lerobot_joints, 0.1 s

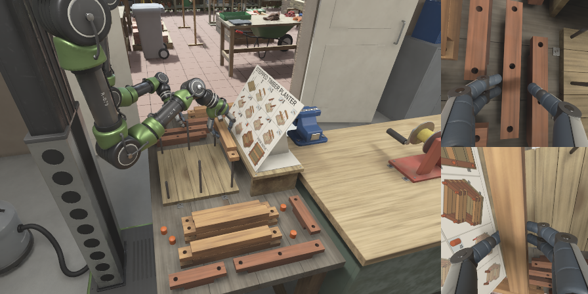R joints -37 -2 112 -31 -67 -141, 483 -2 1017, 22 1 -98, -98 0 -22, 33, tips 0 -24 144, 12 26 146, -12 26 146. L joints 48 -18 105 48 -109 39, 344 317 898, 40 -12 -91, -5 -99 12, 43, tips 0 31 146, 12 -29 146, -12 -29 146. Torso joints 775. Base. Camera 230 -921 1626, 21 78 -59, 97 -25 1
{"right_j1.pos": -37.3, "right_j2.pos": -2.5, "right_j3.pos": 112.1, "right_j4.pos": -31.3, "right_j5.pos": -66.7, "right_j6.pos": -141.3, "right_grip.pos": 26, "right_thumb_x.pos": 0.0, "right_thumb_y.pos": -24.5, "right_thumb_z.pos": 144.0, "right_index_x.pos": 11.5, "right_index_y.pos": 25.9, "right_index_z.pos": 146.5, "right_middle_x.pos": -11.5, "right_middle_y.pos": 25.9, "right_middle_z.pos": 146.5, "left_j1.pos": 47.6, "left_j2.pos": -17.7, "left_j3.pos": 104.8, "left_j4.pos": 47.6, "left_j5.pos": -108.7, "left_j6.pos": 39.2, "left_grip.pos": 34, "left_thumb_x.pos": 0.0, "left_thumb_y.pos": 31.0, "left_thumb_z.pos": 145.5, "left_index_x.pos": 11.5, "left_index_y.pos": -29.4, "left_index_z.pos": 146.2, "left_middle_x.pos": -11.5, "left_middle_y.pos": -29.4, "left_middle_z.pos": 146.2, "t1.pos": 774.9, "forward.pos": 0.0, "left.pos": 0.0, "turn_left.pos": 0.0}

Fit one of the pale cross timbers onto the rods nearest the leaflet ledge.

{"right_j1.pos": -37.7, "right_j2.pos": -3.2, "right_j3.pos": 108.6, "right_j4.pos": -33.0, "right_j5.pos": -63.2, "right_j6.pos": -138.6, "right_grip.pos": 15, "right_thumb_x.pos": 0.0, "right_thumb_y.pos": 5.6, "right_thumb_z.pos": 131.0, "right_index_x.pos": 11.5, "right_index_y.pos": -2.1, "right_index_z.pos": 135.5, "right_middle_x.pos": -11.5, "right_middle_y.pos": -2.2, "right_middle_z.pos": 135.5, "left_j1.pos": 47.6, "left_j2.pos": -17.7, "left_j3.pos": 104.8, "left_j4.pos": 47.6, "left_j5.pos": -108.7, "left_j6.pos": 39.2, "left_grip.pos": 35, "left_thumb_x.pos": 0.0, "left_thumb_y.pos": 31.3, "left_thumb_z.pos": 145.5, "left_index_x.pos": 11.5, "left_index_y.pos": -29.8, "left_index_z.pos": 146.2, "left_middle_x.pos": -11.5, "left_middle_y.pos": -29.8, "left_middle_z.pos": 146.2, "t1.pos": 774.9, "forward.pos": 0.0, "left.pos": 0.0, "turn_left.pos": 0.0}
